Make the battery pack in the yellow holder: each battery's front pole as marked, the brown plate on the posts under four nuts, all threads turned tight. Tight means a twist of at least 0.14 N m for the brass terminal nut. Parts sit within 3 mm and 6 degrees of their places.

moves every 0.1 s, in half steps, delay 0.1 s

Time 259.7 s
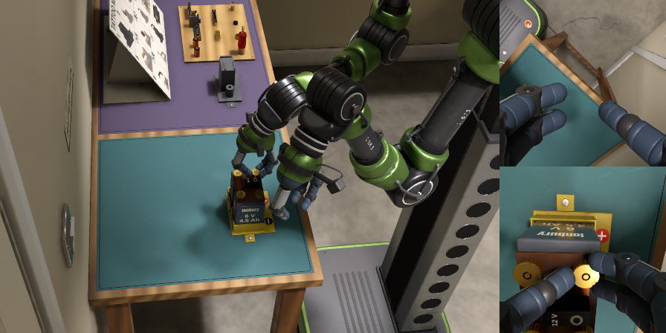C548 R523806525505600501596495526010t500486644i512513645m488514645e599752590 L535735442500600500433500426025t500521645i512479647m488480647e595748475

hold
Ri500486494m500484493
hold
R502498501500514500500
R502498501500538500500
R502498501500558500500
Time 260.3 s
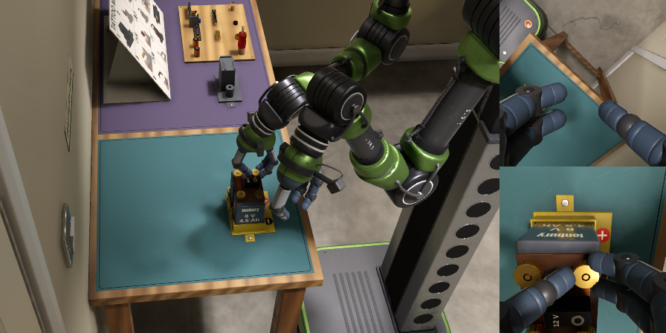C548 R523806525504600501597496523010t500486644i512513645m488514645e599752590 L535735442500600500433500426025t500521645i512479647m488480647e595748475

R502498501500570500500
R503498499500570500500
R503498499500564500500
R501498498500550500500t500520491i500489495m500481492
hold
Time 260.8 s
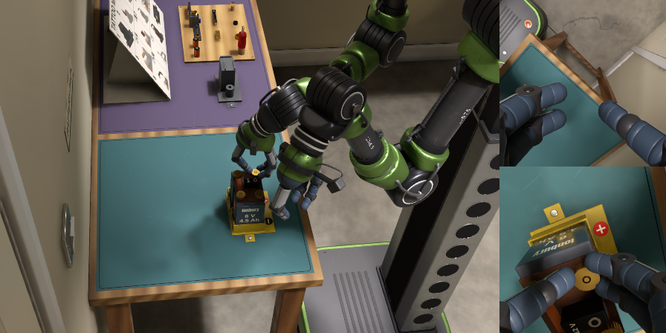C548 R523806526505600499598495483009t500486644i512510645m488516646e596751587 L535735442500600500433500426025t500521645i512479647m488480647e595748475

Ri500492497m500479491
hold
hold
hold
R501496494499512502500t500518492i500492496
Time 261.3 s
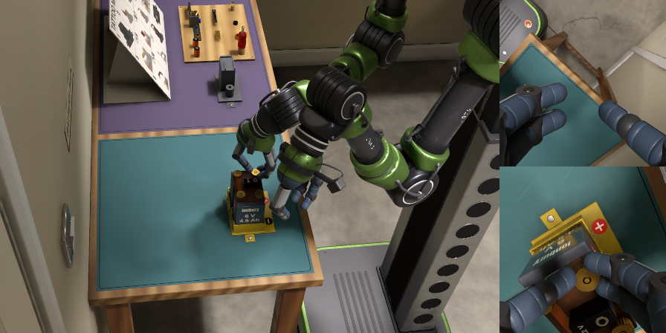C548 R523806526505600499595495470009t500487644i512510645m488516646e595751585 L535735442500600500433500426025t500521645i512479647m488480647e595748475

R501496494499520502500
R501498494499520502500
Rt500517492i500493497
hold
hold
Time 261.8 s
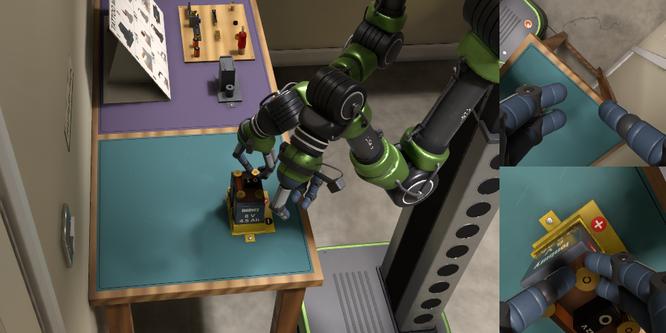C548 R523806526504600498592496461009t500486644i512510645m488516646e594751584 L535735442500600500433500426025t500521645i512479647m488480647e595748475

hold
R502498501500500500500
hold
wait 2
R502498501
hold
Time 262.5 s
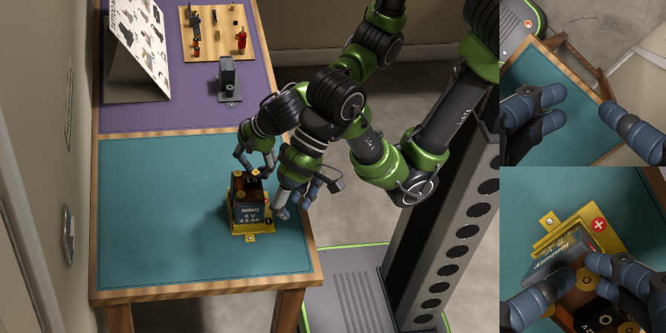C548 R523806526504600499592496461009t500486644i512510645m488516646e594751584 L535735442500600500433500426025t500521645i512479647m488480647e595748475

hold
hold
Rt500517493m500480491
Rt500508497i500497499m500490497
Rt500499500i500501500m500500501
Rt500498500i500502500m500501500
Rt500498500i500503500m500502500
R502500501t500498500i500503500m500503499
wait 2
Rm500499500
R501498498499480502500
R501498494500446504500
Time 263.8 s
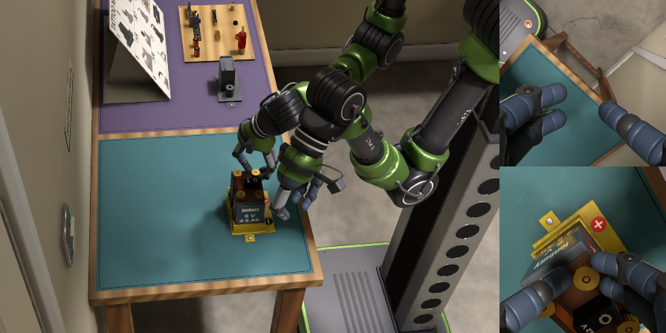C548 R523806526504600499592496461017t500483644i512515645m488520646e594751584 L535735442500600500433500426025t500521645i512479647m488480647e595748475

R502496492500416504500
R503498495501398503500
R504498498500390500500
R503498499499388497500t500498501i500503501m500501501
R500498500498408499500t500498501m500496501
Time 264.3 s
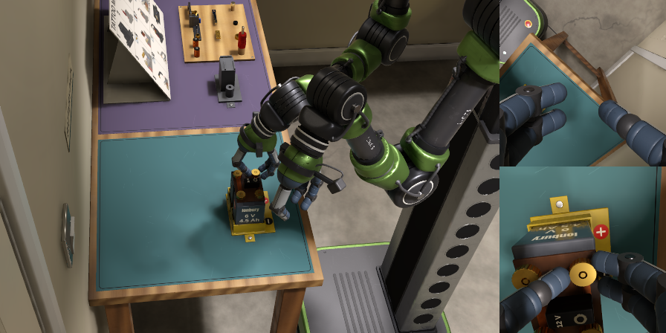C548 R523806524504600501598496519018t500481645i512515645m488519646e598752589 L535735442500600500433500426025t500521645i512479647m488480647e595748475

R500498500500442500500
R500500500499472502500m500494500
R502500501t500506498i500496499m500496498
Rt500516494i500488496m500490495
Rt500523489i500481493m500484492
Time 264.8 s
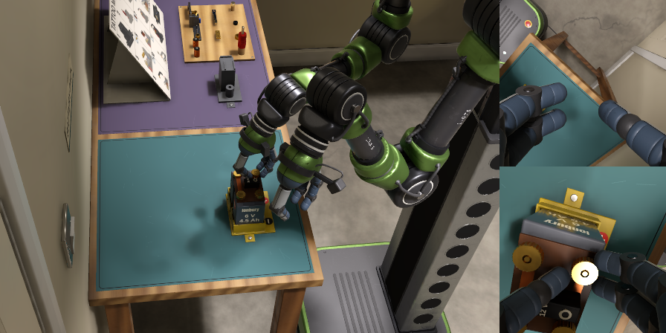C548 R523806524504600502586496550015t500483644i512517646m488513646e599752591 L535735442500600500433500426025t500521645i512479647m488480647e595748475

Rt500521490i500482493m500485493
Ri500481492m500486494
R501498503500512500500
R501498503500528500500
R501498503500542500500m500488495
R501498503500546500500
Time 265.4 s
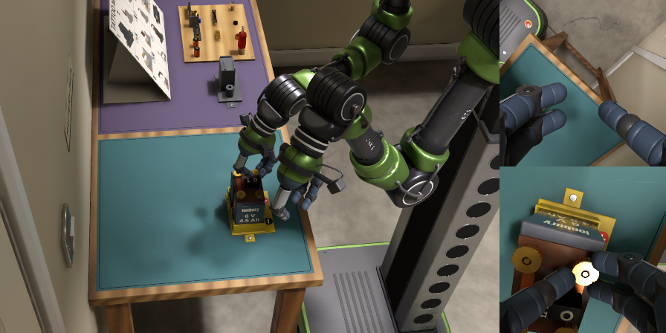C548 R523806524504600502589496546009t500486643i512515646m488510644e599752591 L535735442500600500433500426025t500521645i512479647m488480647e595748475

R501498503500538500500
hold
hold
hold
hold
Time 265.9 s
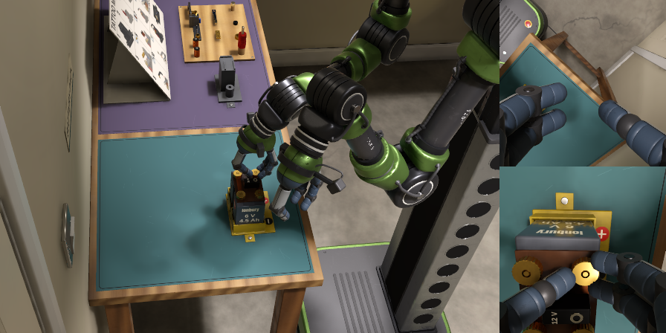C548 R523806524504600501597495526010t500486643i512515646m488511645e598752590 L535735442500600500433500426025t500521645i512479647m488480647e595748475

hold
Rt500514494i500487495m500490496
Rt500504499i500496499m500497499
Rt500499500i500501500m500501500
Rt500498500i500502500m500502500
Rt500497500i500503500m500502500
Rm500502500
R501498503
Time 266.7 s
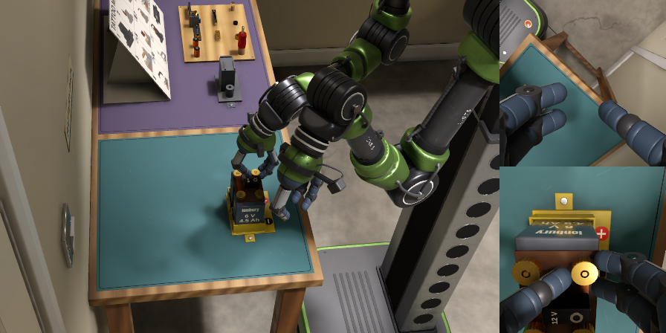C548 R523806524504600501597495525018t500482644i512519646m488515645e598752590 L535735442500600500433500426025t500521645i512479647m488480647e595748475

Rt500501500
R501496503t500499500i500501500m500504500 L501500505t500501500m500499500
R503484502m500504500 L498508515500498500500
R505472512500504500500t500498501i500501500m500504501 L495522532500492500500
R513462549499514502500t500498501i500501500m500503501 L488544557500484500500
R524460595501524503500t500498501i500501500 L480566586502478501500
R535466636501534503500t500498501 L476582606503472499500
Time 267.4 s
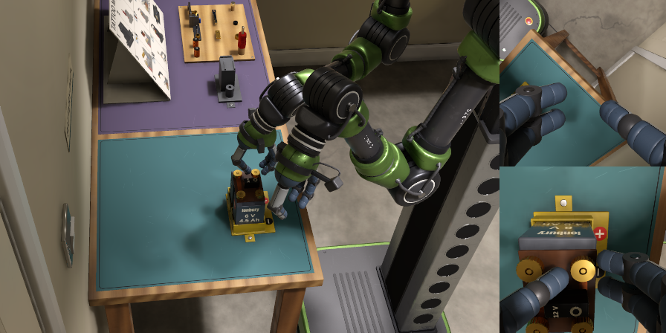C548 R524802528504600501598496521023t500480645i512520646m488519646e602752593 L533739447500600500437500423026t500522645i512479647m488479647e599749480

R540470659501538503500i500501500m500501500 L473590618503470499500
R542476670500542504500m500501500 L470596624500468500500
R541480672501542505500 L470598624500468500500
R542482667502542504500 L470600624502468501500
R539484657501540503500 L468600623502468501500
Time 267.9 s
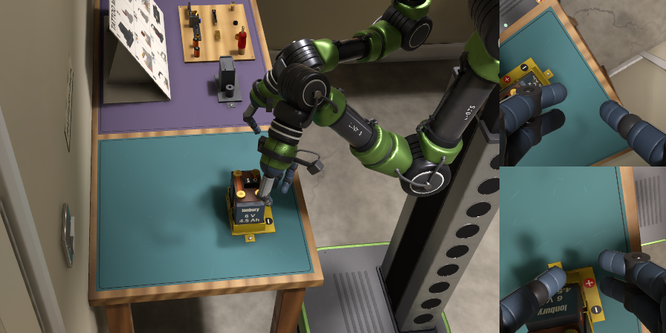C548 R530797556502600500600498497025t500478646i512521646m488520646e617751605 L528756468501600501452501412026t500522645i512479647m488479647e606751486

R534488626501532503500 L468600623503466499500
R526490591501522503500 L468600623503466499500
R516494553502514501500 L468598623503466499500
L470598624502466501500
L471600622502466501500
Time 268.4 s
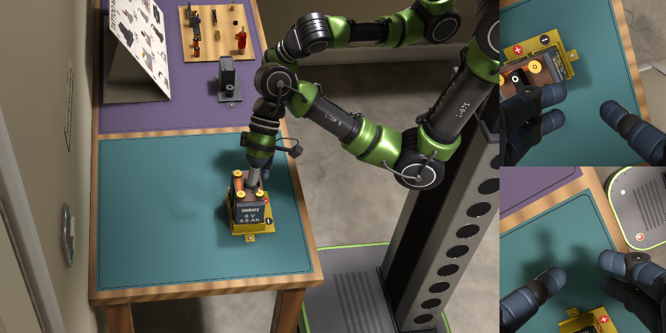C548 R536795579500600499597500477025t500478646i512521646m488521646e633747607 L521776492501600502473502404026t500522645i512479647m488479647e604751490

L471598622503468502500
L472596616504468500500
L475588608503470499500
L481570584503476499500
L488550557502484501500
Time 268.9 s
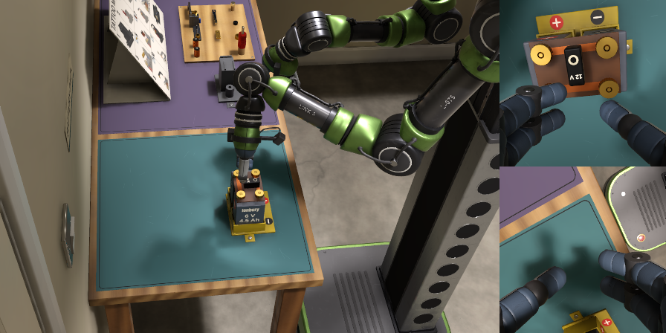C548 R536795580500600500597500476025t500478646i512521646m488521646e633747607 L515796516500600503495503400026t500522645i512479647m488479647e594748497

L494528531502490501500
hold
hold
hold
L503500499
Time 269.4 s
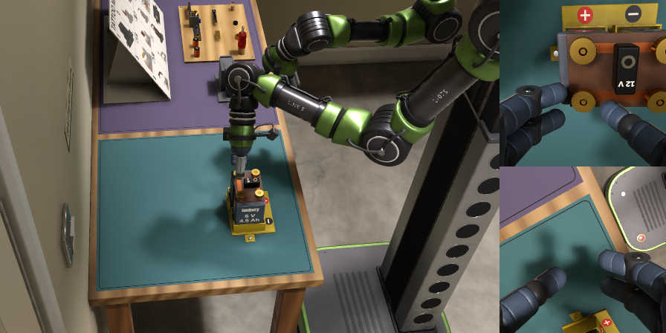C548 R536795581500600500597500476025t500478646i512521646m488521646e634747607 L513802523500600504503504400026t500522645i512479647m488479647e590746501

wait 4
R502500497
hold
hold
hold
L501500498
L500504496
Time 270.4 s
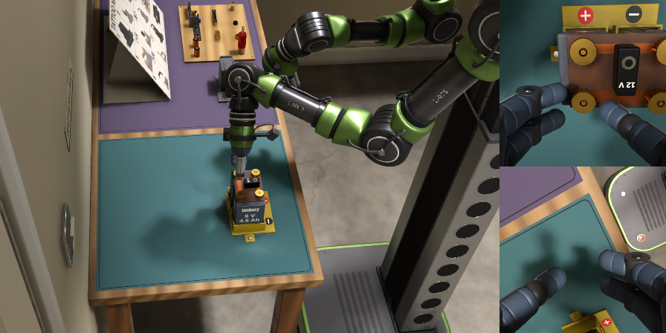C548 R536795580500600500597500476025t500478646i512521646m488521646e633747607 L513802523500600504503504400026t500522645i512479647m488479647e590746501

L500510493
L501516494502500501500
L502518497
L501518498
L501514498
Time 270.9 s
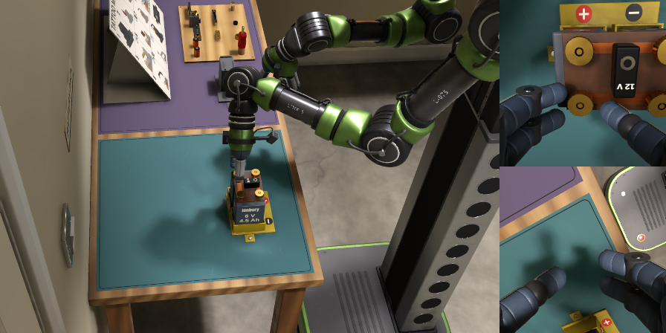C548 R536795580500600500597500476025t500478646i512521646m488521646e633747607 L513804523500600505503505400026t500522645i512479647m488479647e590746500

hold
hold
hold
Lt500495500i500506499m500506499
hold
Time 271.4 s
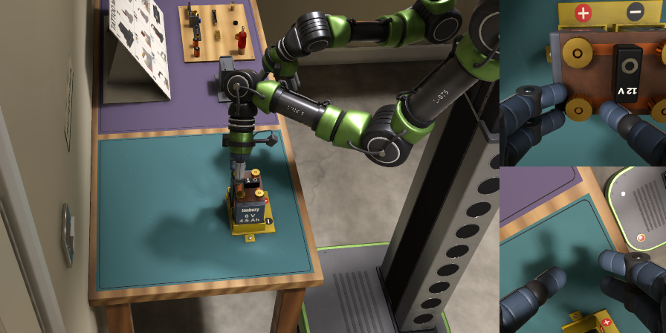C548 R536795580500600500597500476025t500478646i512521646m488521646e633747607 L513806523500600505503505400025t500522645i512479647m488479647e590746500

Li500506500m500506500
Lt500496500i500504500m500500501
Lt500498499i500502499m500502499
Lt500491496i500507497m500508497
Lt500483492i500513494m500514494
Lt500479490i500517493m500517493
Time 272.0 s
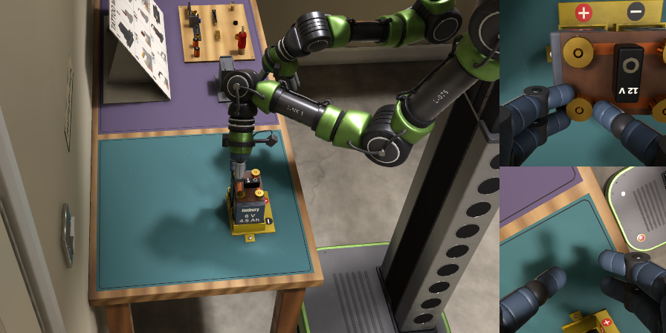C548 R536795580500600500597500476025t500478646i512521646m488521646e633747607 L513806523500600505503505400014t500516645i512485646m488484646e590746500

L503498499500510500500t500480490m500517493
L503498499500528500500t500480490i500517493m500518493
L503498499500540500500m500518492
L501498498500546500500
L503498499500538500500
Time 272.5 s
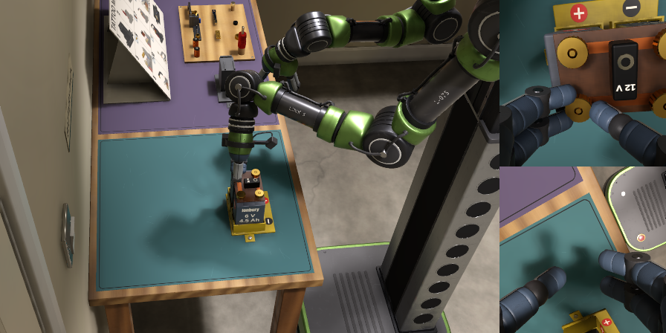C548 R536795580500600500597500476025t500478646i512521646m488521646e633747607 L513806523500600505492505400011t500514643i512486646m488486646e592747500

hold
Li500519492m500515493
L505498499500506500500
hold
hold
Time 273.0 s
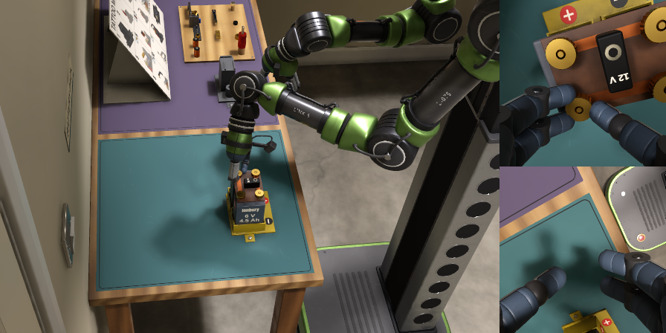C548 R536795580500600500597500476025t500478646i512521646m488521646e633747607 L512806523501600505476505403010t500514643i512486646m488487645e594747499

hold
L504498498500524500500
L504498498500548500500
L504498498500564500500
L504498498499568502500
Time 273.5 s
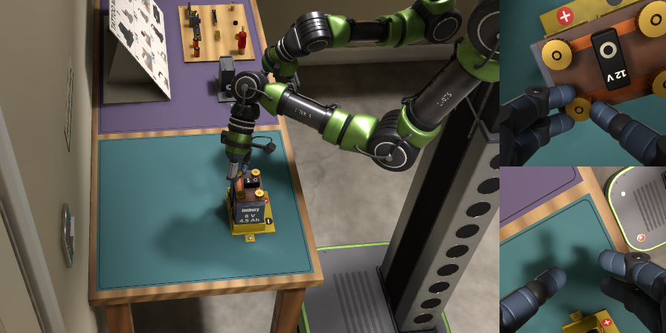C548 R536795580500600500597500476025t500478646i512521646m488521646e633747607 L512806523502600505466505406010t500514643i512486646m488487645e595748498

L504498498499562502500
L505498496499554502500
L505498496500538500500
hold
hold
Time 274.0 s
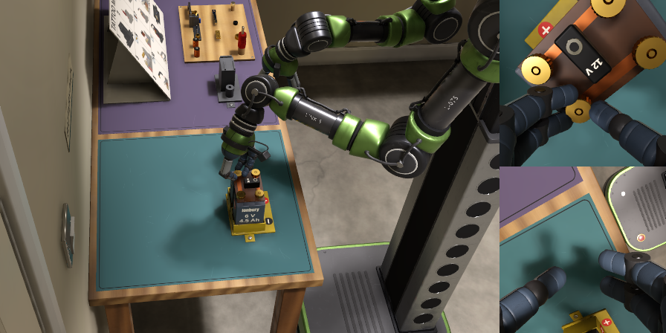C548 R536795580500600500597500476025t500478646i512521646m488521646e633747607 L512806523503600503433505426010t500514643i512488646m488486645e600749496

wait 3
Lt500490496i500508497m500509497
Lt500501500i500501500m500501500
Lt500501500i500499500m500499500
Lt500502500i500498500m500498500
Lt500503500i500497500m500497500
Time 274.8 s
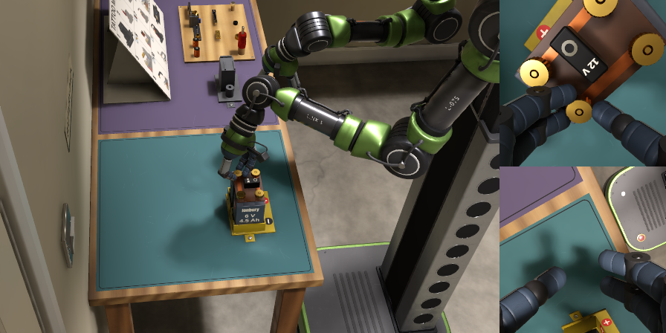C548 R536795580500600500597500476025t500478646i512521646m488521646e633747607 L512806522503600503430505428015t500516644i512486646m488482646e601750495

hold
Lm500499499
Lt500499500
L503492499t500499500
L503484499
L509468489499496502500
L521450468499488502500t500501501i500497500
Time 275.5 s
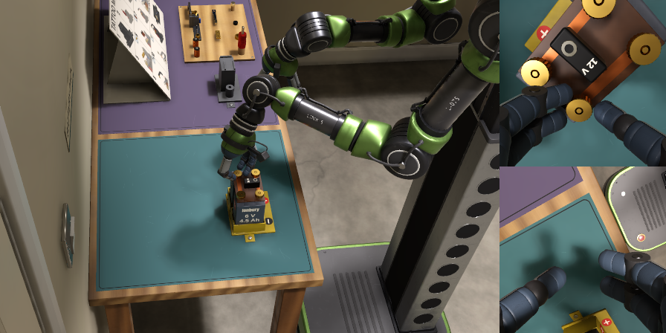C548 R536795580500600500597500476025t500478646i512521646m488521646e633747607 L512805522503600503430505429018t500517644i512484646m488481645e601750495

L541444438497478501500t500510501i500489500m500492501
L560450408497470501500t500510501
L573466385497466501500t500509501i500492500m500493501
L582480374497464501500
L585488369497464501500
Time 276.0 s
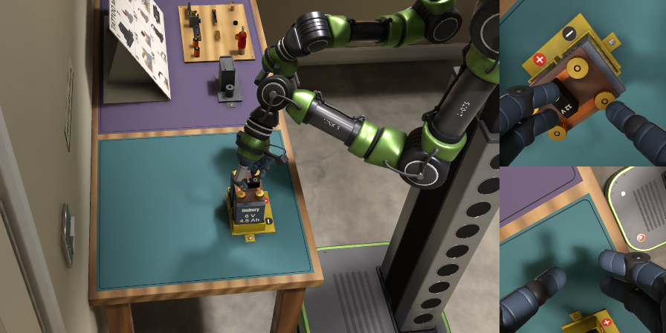C548 R536795580500600500597500476025t500478646i512521646m488521646e633747607 L521796507502600503443503418037t500528645i512473646m488473646e609751491

L586494367497464501500m500499500
L584496371496464502500
L581498376495466501500
L570498395496470500500
L553498420497478501500
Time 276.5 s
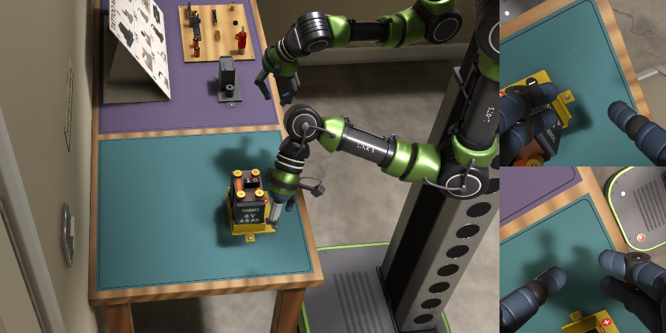C548 R536795580500600500597500476025t500478646i512521646m488521646e633747607 L538795482500600501464501407039t500529646i512472646m488472647e627752485

L536498447497486501500
hold
L509498489498496499500
hold
hold
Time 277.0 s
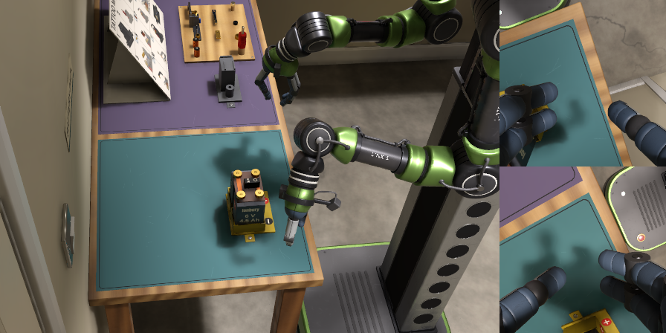C548 R536795580500600500597500476025t500478646i512521646m488521646e633747607 L543795473500600500472500404039t500529646i512472646m488472647e633751485

L503500499
hold
hold
hold
hold
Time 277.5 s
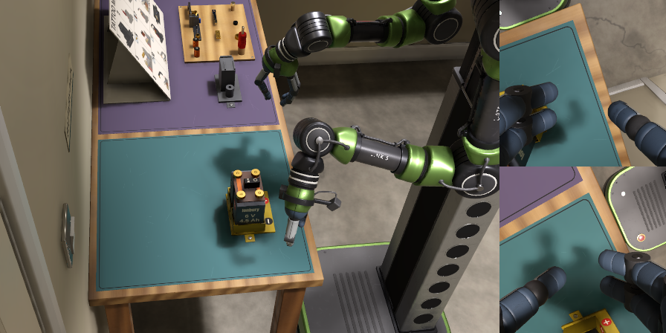C548 R536795580500600500597500476025t500478646i512521646m488521646e633747607 L543795473500600500473500404039t500529646i512472646m488472647e633751485

hold
hold
hold
hold
hold
